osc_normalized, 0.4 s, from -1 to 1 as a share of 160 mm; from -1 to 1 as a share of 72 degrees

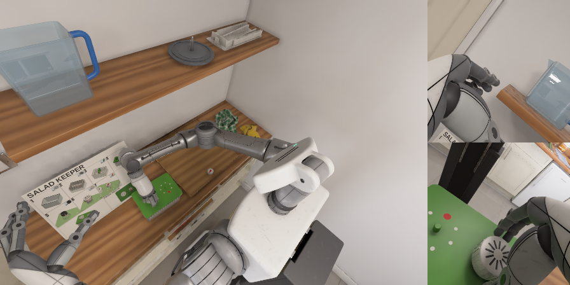R 485 178 134, 1 2 -100, -100 9 -1, 69, tips 12 8 134, 26 93 136, 7 93 136, -11 44 71. L 362 411 635, 77 -62 -16, -64 -73 -24, 104, tips 9 10 133, 25 -112 135, 6 -113 135, -11 -113 131. Base. Camera 91 331 1083, 35 -52 -78, -70 -70 15

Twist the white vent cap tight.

[-0.004, -0.003, 0.004, 0.003, 0.002, 0.055, -0.34, 0.000, 0.000, 0.000, 0.000, 0.000, 0.000, 0.000, 0.000, 0.000, 0.000, 0.000, 0.000, 0.000, -0.005, 0.001, 0.000, 0.000, 0.000, -1.00, 0.000, 0.000, 0.000, 0.000, 0.000, 0.000, 0.000, 0.000, 0.000, 0.000, 0.000, 0.000, 0.000, 0.000, 0.000]
